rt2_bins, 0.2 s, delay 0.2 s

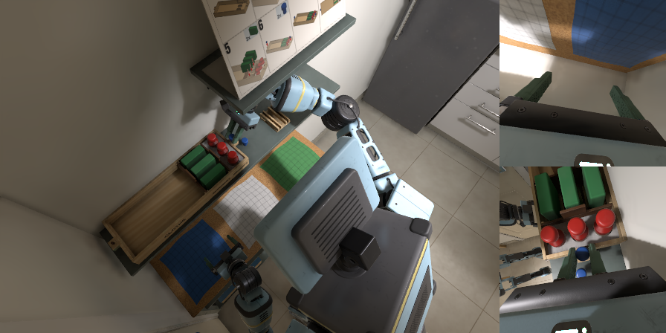R 620 -176 1145, 13 55 -82, 97 -24 0, 23. L 500 139 857, 80 -17 -57, 20 98 -1, 110. Base. Camera 253 212 1978, 27 -35 -90, -84 -55 -4

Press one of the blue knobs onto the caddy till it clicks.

0 126 127 127 127 130 129 255 128 128 128 128 128 128 0 128 128 128
